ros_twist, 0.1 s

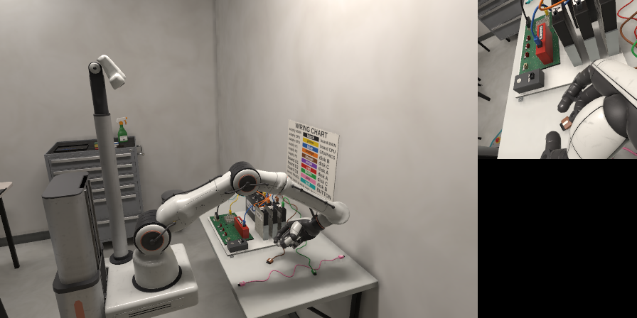R 550 40 100, -83 -2 -56, 21 91 -35, 21, tips 24 37 155, 24 96 157, 9 62 105, -14 57 94, -30 55 85. Base. Camera 33 -931 814, 33 90 -29, 94 -34 -1

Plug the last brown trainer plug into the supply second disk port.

twist: {linear: {x: 0.008, y: -0.004, z: -0.040}, angular: {x: 0.38, y: -0.49, z: 0.67}}
gripper: {position: 0.021}
thumb: {thumb_x: 0.000, thumb_y: 0.000, thumb_z: 0.000}
index: {index_x: 0.000, index_y: 0.000, index_z: 0.000}
middle: {middle_x: 0.000, middle_y: 0.000, middle_z: 0.000}
ring: {ring_x: 0.000, ring_y: 0.000, ring_z: 0.000}
little: {little_x: 0.000, little_y: 0.000, little_z: 0.000}
cmd_vel: {linear: {x: 0.000, y: 0.000}, angular: {z: 0.00}}
